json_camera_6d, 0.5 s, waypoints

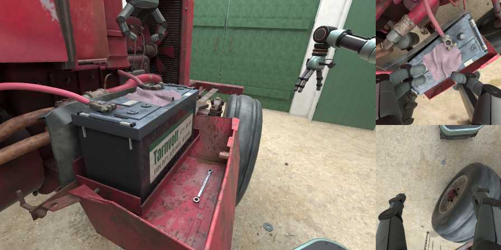R 584 -178 923, -6 92 39, -92 11 -39, 126, tips 0 -75 146, 12 74 147, -12 74 147. L -129 -245 559, -5 92 39, 87 -15 46, 43, tips 0 31 129, 12 -30 131, -12 -30 131. Camera 1010, 6 -92 -40
{"right": {"position": [0.584, -0.178, 0.923], "rotation": [0.399, 0.383, -0.833, -0.915, 0.111, -0.387], "gripper": 0.126, "thumb": [0.000, -0.075, 0.146], "index": [0.012, 0.074, 0.147], "middle": [-0.012, 0.074, 0.147]}, "left": {"position": [-0.129, -0.245, 0.559], "rotation": [-0.484, -0.368, 0.794, 0.874, -0.149, 0.463], "gripper": 0.043, "thumb": [0.000, 0.031, 0.129], "index": [0.012, -0.030, 0.131], "middle": [-0.012, -0.030, 0.131]}}

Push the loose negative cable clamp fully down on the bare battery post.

{"right": {"position": [0.583, -0.178, 0.923], "rotation": [0.399, 0.384, -0.833, -0.915, 0.110, -0.388], "gripper": 0.126, "thumb": [0.000, -0.075, 0.146], "index": [0.012, 0.074, 0.147], "middle": [-0.012, 0.074, 0.147]}, "left": {"position": [-0.130, -0.269, 0.613], "rotation": [-0.924, -0.201, 0.325, 0.377, -0.342, 0.861], "gripper": 0.043, "thumb": [0.000, 0.031, 0.129], "index": [0.012, -0.030, 0.131], "middle": [-0.012, -0.030, 0.131]}}
